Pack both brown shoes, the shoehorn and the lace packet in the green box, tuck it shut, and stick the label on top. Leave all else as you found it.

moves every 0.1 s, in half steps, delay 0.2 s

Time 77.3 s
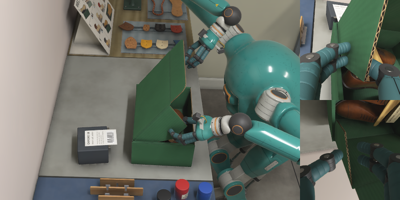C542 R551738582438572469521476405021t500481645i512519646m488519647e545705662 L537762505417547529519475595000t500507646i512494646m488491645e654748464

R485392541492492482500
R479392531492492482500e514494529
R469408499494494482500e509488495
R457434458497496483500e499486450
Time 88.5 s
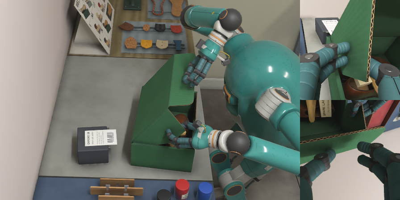C542 R546720523448574457516459410030t500472648i512519647m488519647e553714609 L534758500418532548542478588000t500507646i512492646m488490646e655755463

hold
R503500498 Lm500514495
R517504490501500497500
R530510485501500495500
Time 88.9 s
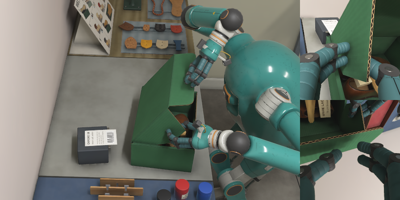C542 R547720523448574457516459410022t500479646i512519647m488519647e554713609 L534758500418532548542478588000t500507646i512492646m488490645e654755463

R525526490502500496500
R513544499
R502554503 Lt500474483i500520489
R497552502
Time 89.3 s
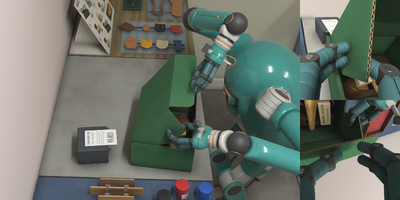C542 R551724521450576458515460410022t500480646i512519647m488519647e555714607 L534759500418532548542478588000t500507646i512492646m488490646e655755463

R489548502
R482542501t500498500
R485526502t500497501
Lm500514496
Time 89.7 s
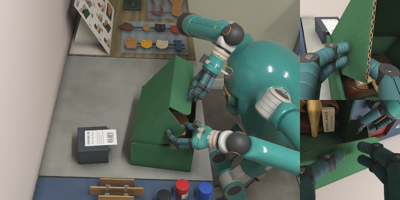C542 R550735521450576458515460410020t500482645i512519647m488519647e550720607 L534759500418532548542477588000t500507646i512492646m488490646e654755463

Rt500496502
Rt500495502
Lt500480488i500516492m500510497
Rt500494502 Lt500493497i500506498m500504499
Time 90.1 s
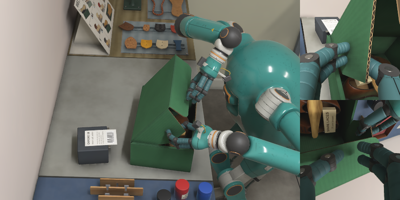C542 R549736521450576458515460410020t500482645i512519647m488519647e548722608 L534759500418532548542477588000t500507646i512492646m488490646e654755463

L501496502t500501500i500499500m500499500
Lt500502500i500498500m500498500
Rt500494501 Lt500503500i500497500m500496500
Rt500493501 L500500500t500504499i500496499m500496499
Lt500512500i500489500m500490500
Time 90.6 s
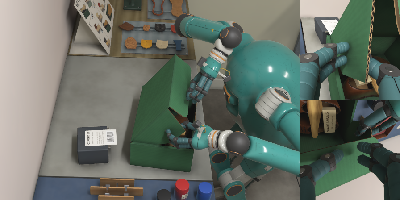C542 R549736521450576458515460410021t500481645i512519647m488519647e548722608 L534758500418531548543477588003t500509646i512490647m488488647e654755463

Lt500510499i500491500
Rt500494502 L504504500i500494501m500496501
L529514497501494495500m500501500
L556526493501488490500
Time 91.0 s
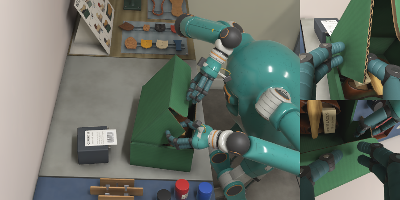C542 R549737521450576458515459410022t500480645i512519647m488519647e548722608 L534758500418531548543477587019t500518646i512482646m488480646e654755463

L565528485500486488500
L552522475503492485500
L501500453503502473500
L449476435503512461500
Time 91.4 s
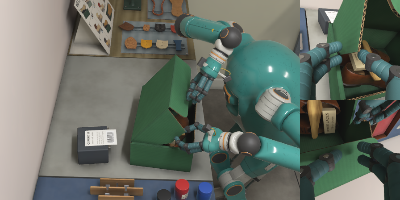C542 R549737521450576458515459410023t500479645i512519647m488519647e548722608 L546763498417537542534474590022t500520645i512481647m488481647e667759469

L424464440506516458500
L419460452506514458500
L417458467506512458500
Rt500497502 L410458501506506455500
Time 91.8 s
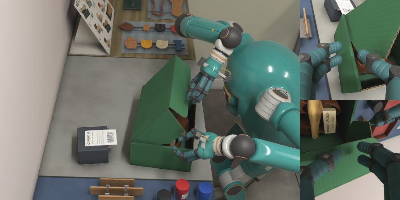C542 R549737521450576458515460410023t500479646i512519647m488519647e548722608 L536759485434556550532461586022t500520645i512481647m488481646e641745461

Rt500497501 L403456533504502451500
L404456562499500450500e329432559
L413458585494500450500e337434585
Rt500497501 L436464609488504456500e360442597
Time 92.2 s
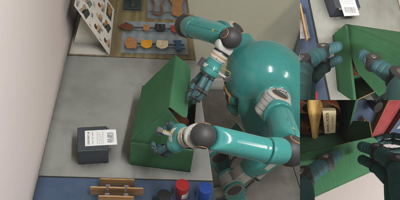C542 R549737521450576458515460410023t500479646i512519647m488519647e548722608 L517750487460572556520447582022t500520645i512481647m488481646e605731468

L461478624482510460500e392456601
Rt500498501 L492492622479512468500e429464580
L517506606482514476500e463476549
L533518569488512484500e492488514
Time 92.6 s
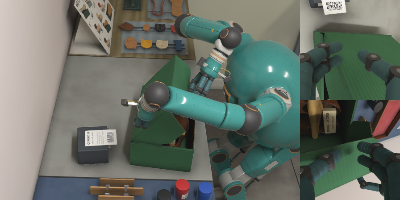C542 R549737521450576458515460410023t500479646i512519647m488519647e548722608 L506743511489586549508451587022t500520645i512481647m488481646e580720488

L535522528495506491500e517496486
L525518504
L509508499
L500502500500500500500
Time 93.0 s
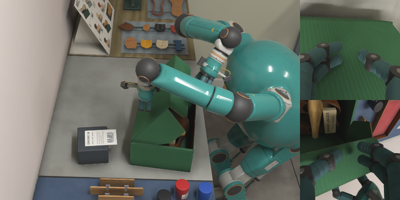C542 R549737522450576458515460410022t500480646i512519647m488519647e548722608 L512747523502590543509457590022t500520645i512481647m488481646e580719489

hold
Rt500497500
Lm500499501
L500502500
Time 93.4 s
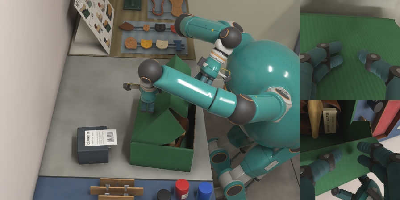C542 R549737521450576458515460410022t500480646i512519647m488519647e548722608 L514747523502591542509458590022t500520645i512481647m488481646e582719487

L499504498
hold
Rt500498501
Lm500497501
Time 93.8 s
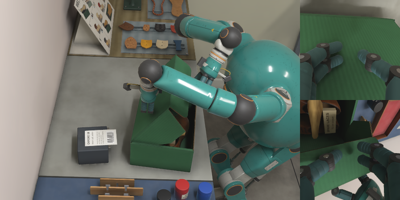C542 R549737521450576458515460410022t500480645i512519647m488519647e548722608 L513748523502590543509457590021t500520645i512481647m488482646e582719487

hold
R497504499502500499500 L500504500
R501512497508502498500 L506508499498500501500m500496501
R505520497511504498500 L512510500
R507526496513504499500 L515512498498500501500
R509532499513504499500 L517514497498500501500m500495501
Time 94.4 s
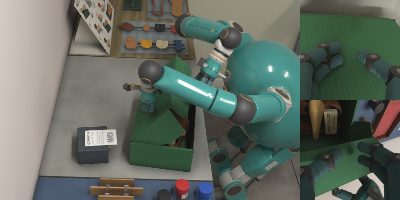C542 R550738521451578461513463408022t500480645i512519647m488519647e550722606 L514748523501591542509458590021t500520645i512481647m488483646e583719486

R511542503513506499500 L520516498498498504500
R512552509513506499500t500496502 L521518497
R513560518513504499500t500495502e496514493 L521520497498500501500
R513564523515504498500t500494502e493514500 L520524498497500502500m500495502
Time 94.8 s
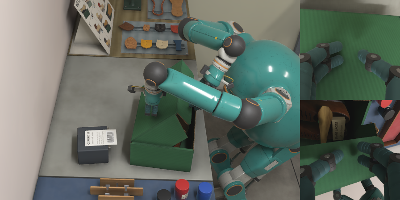C542 R553746522450582471510472405020t500482645i512519647m488519647e551725602 L518751523499591541509460591022t500520645i512481647m488482646e588720482

R512562525516506500500t500493502e499504498 L520524498m500495502
R511560524516506500500e501504497 L518524499498500501500
R508552518515506498500t500493502e501506495 L515524498498500501500
R505542513513506499500e507502492 L512522497497500502500
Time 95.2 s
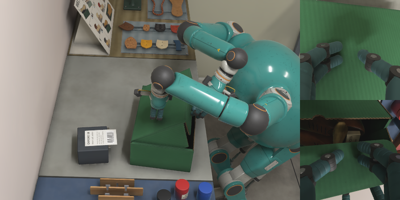C542 R556758526450584480507481402020t500482645i512519647m488519647e551726602 L522755523498592539510461592022t500520645i512481647m488481646e591721479

R506532506513506499500m500498499e515496489 L511520498e510514485
R505524501513504499500t500502499m500496499e519496485 L509518499498498501500e506518487
R507518500513504499500t500504499m500495499e521498481 L506518499498498501500
R507512500512506500500m500495499 L506516499498500501500
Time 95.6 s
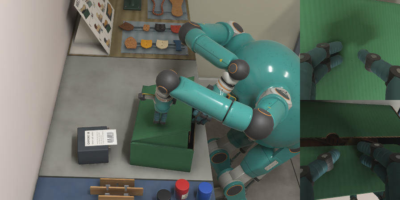C542 R559768529450586492503492400028t500475647i512519647m488522647e554726599 L525760522496593537510463592022t500520645i512481647m488481647e594724475

R503504501507504500500t500503499m500494498 L504510500
L503506501500500500500m500494502
Rm500495498
Rm500495499 L500504500
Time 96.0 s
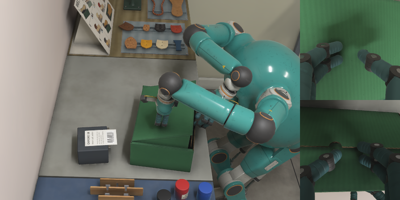C542 R560770529450587499501499400023t500479646i512519647m488520647e556726596 L526762522495593536510464593022t500520645i512481647m488482646e595725474

L502508499t500496500i500506499m500502501
R497498499 L504518495m500504500
R500494500498502501500 L508528491t500496500m500504500
R511480498490504503500 L511534491t500496500i500505500m500504500
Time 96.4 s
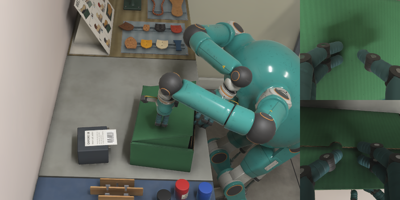C542 R561770529450587499501499400021t500480645i512519647m488518646e556726596 L526763522495593536510465593016t500518645i512484647m488484646e596725474

R516468500481506507500 L511534491t500496500i500504500
R508460502466508508500m500501500 L509530492t500496500i500504500m500500502
R496458505453510511500m500503501 L508524491t500496500i500505500m500500502
R485462506449510511500 L507520492t500496500m500500502
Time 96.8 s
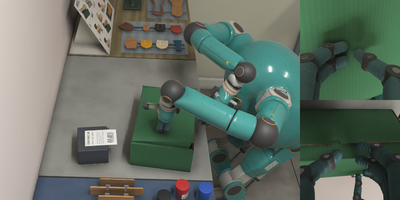C542 R563765528446584488498484401020t500480645i512519647m488516646e555723599 L528770520495593536510464593005t500513645i512489646m488492644e598728471

R473468506446508510500 L505518493t500496500i500504500m500500502
R457474509444506507500 Lt500496500i500504500m500501502
R439480510442502503500 L499496491t500496500i500502501m500501502
R421488511444498500500e429536589 L496470472496500498500t500499500i500499501m500497502
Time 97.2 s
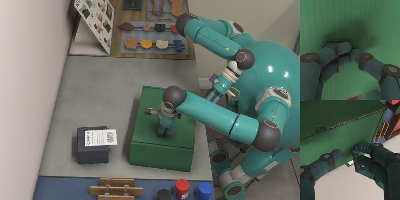C542 R557757529439569460494446416022t500480645i512519647m488518647e546722611 L529773518495593536510464593000t500509645i512495646m488496645e600729470

R408496512450496497500e430550598 L491448448493500495500t500492497i500505498m500504498
R401500513456494495500e438564596 L487448413489502493500t500484492i500513494m500512494
R399504512463492496500e447572593 L486458395486502492500t500477486i500519490m500518490
R398508511467490496500e457574594 L488470408489502493500t500483490i500515493m500514493
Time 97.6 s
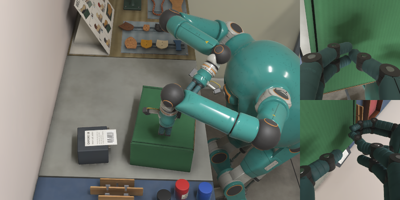C542 R537755531442549435495418443022t500480645i512519647m488518647e530733632 L528764506499595532509469595000t500504644i512497646m488497645e598728472

R399510510469488495500e470572584 L492482433493500495500t500490494i500509495m500508496
R398510511471490494500e478570577 L494492466t500497498i500503498m500502499
R399512510470490492500e488570567 L498498489497500499500t500502501i500499501m500498501e496496505
R399514510470488487500 Lt500502501i500499501
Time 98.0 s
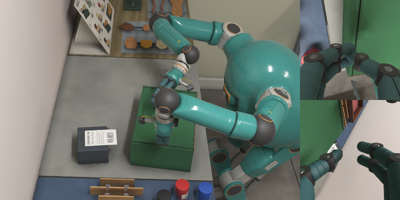C542 R515756533449534421494407464022t500480645i512519647m488518647e523748650 L526760491502596527508473596000t500503643i512498645m488498645e595727474

R401516509470488480500 Lt500501500
R409528506474490471500
R425530502476492463500
R453538499481494455500e500508504
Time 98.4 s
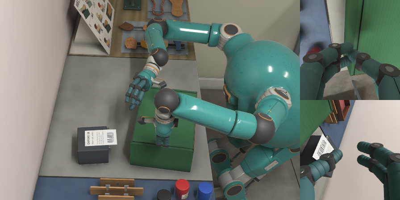C542 R496759535459524412485403481022t500480645i512519647m488518647e522759659 L526759491502597526509474596000t500505644i512497646m488496646e595726474

R479546496488496447500e501496502
R497552495494498441500
R506556494498500444500
R506552494499500459500
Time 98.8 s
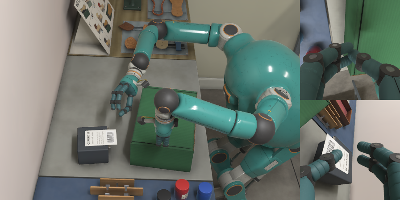C542 R487768534471526408451413491022t500480645i512519647m488518647e522761660 L526759491502597526509474596000t500505644i512497646m488496646e595725474

R503544498500500477500
R502522499501500490500 Lt500499500m500501500
Li500501499
hold
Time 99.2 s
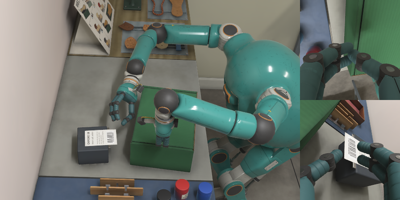C542 R488779533479532408430429492022t500480645i512519647m488518647e522766659 L526760491502597526509474596000t500505644i512497646m488496646e595726474

R500500500
R497504499498498501500t500497500i500503500m500503500
R490512494496496505500 Lt500499500
R482520489494494510500t500498500
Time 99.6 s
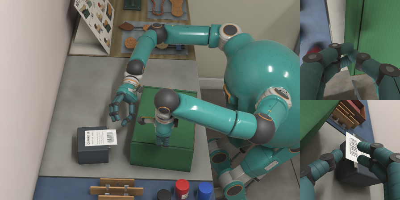C542 R488779533480532407430429491022t500479645i512519647m488519647e522766658 L526759491502597526509474596000t500505644i512497646m488497646e595725474

R478528482494492513500
R477528476491494512500
R481522472494496510500
R487508470498498508500
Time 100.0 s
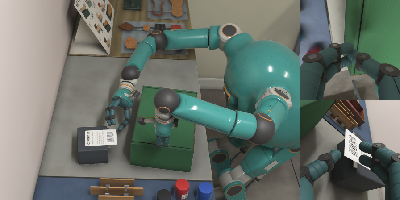C542 R483784529482525405436423492027t500477645i512522647m488521647e523776654 L526759491502597526509474596000t500505644i512497646m488496646e595726474

R490496475500500507500
R491490484
R494490494499500503500
R497496499
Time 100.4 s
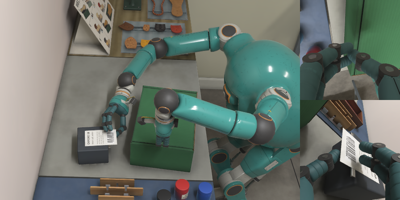C542 R481784525481523405440420492027t500477645i512522647m488521647e524778648 L526759491502597526509474596000t500505644i512497646m488496646e595725474

hold
hold
Rt500505500i500495500m500495500
hold
Rt500505500i500495500m500495500
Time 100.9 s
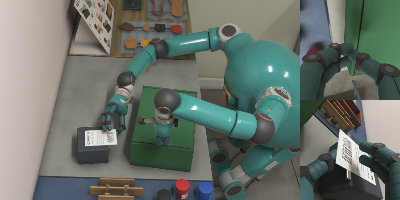C542 R480784524481523405441420492027t500477645i512522647m488521647e524778647 L526759491502597526509474596000t500505644i512497646m488496646e595726474

Rt500505500i500495500m500495500
Rt500505500i500495500m500495500
Rt500505500i500495500m500495500
Rt500505500i500495500m500495500
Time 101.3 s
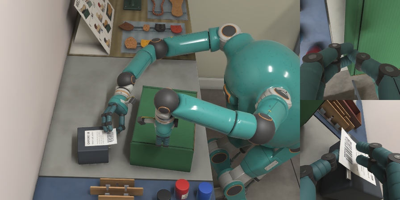C542 R480784524481523405441420492015t500484645i512516647m488515647e524778647 L526759491502597526509474596000t500505644i512497646m488496646e595726474

Rt500505500i500495500m500495500
Rt500505500i500495500m500494500
Rt500505500i500495500m500494500
Rt500503500i500497500m500499500
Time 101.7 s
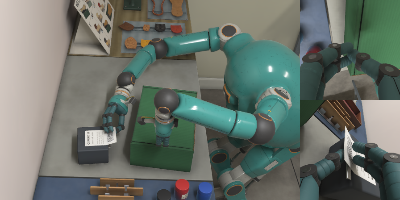C542 R480784524481523405441420492003t500490645i512510647m488510647e524778647 L526759491502597526509474596000t500505644i512497646m488496646e595726474

Rt500503499i500498499m500497498
hold
Rt500504498i500497499m500494498
hold
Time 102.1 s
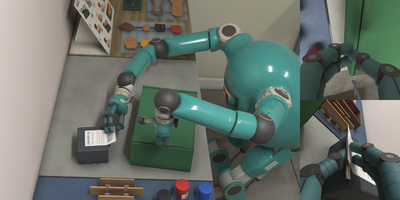C542 R480783524481523405441420492000t500492646i512507647m488509648e524778647 L526759491502597526509474596000t500505644i512497646m488496646e595726474

hold
R495490499
R489474497
R481454495
R474434494m500497499e497464479
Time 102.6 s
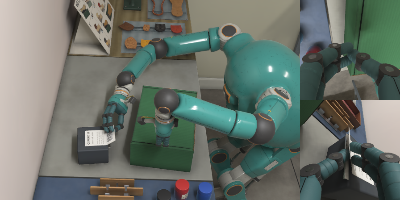C542 R479781524481523405441420492000t500492645i512507647m488507647e524777646 L526760491502597526509474596000t500505644i512497646m488496646e595726474

R473420497i500495498m500498499e496448481
R485408502i500496498
R508408514498502504500
R533420525494504506500
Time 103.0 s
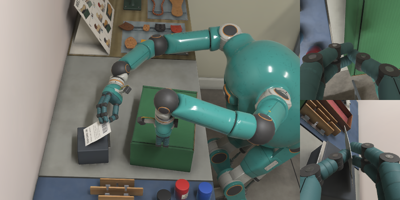C542 R475764524481523404441420492000t500492645i512506647m488507647e523767642 L526760491502597526509474596000t500505644i512497646m488496646e595726474

R547450533493504511500
R552474535490506515500
R557488534487504514500
R559494531489502513500e503516554
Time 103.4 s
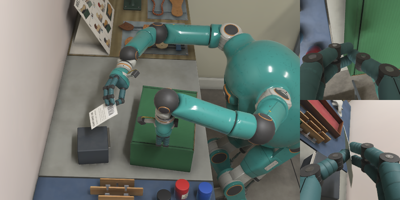C542 R483752530476516404447415499000t500492645i512506646m488507647e522758655 L526759491502597526509474596000t500505644i512497646m488496646e595726474

R554500526493504511500e502560531
R549496525492506509500e504582519
R560496528495508507500e506574510
R577496529502512503500
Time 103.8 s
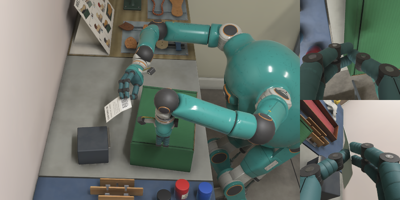C542 R494751536473508404454411505000t500492645i512506646m488507647e523763662 L526759491502597526509474596000t500505644i512497646m488496646e595726474

R588494528508516498500
R593494525511518491500
R583498519512516489500
R564500511511514491500
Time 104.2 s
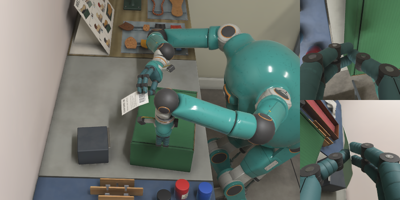C542 R514750543462512408454411507000t500492645i512506646m488507647e524776663 L526759491502597526509474596000t500505644i512497646m488496646e595726474

R541502507509510495500
hold
hold
hold
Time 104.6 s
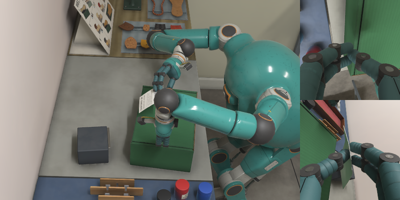C542 R523750545456519412451413506000t500492645i512506646m488507647e523773658 L526759491502597526509474596000t500505644i512497646m488496646e595726474

R502502499501500497500 L500500504
R517518497499500494500e501508497 L497500523494502501500
R535538496497498488500 L492500546486502504500
R549556497497498474500 L490502570481502504500
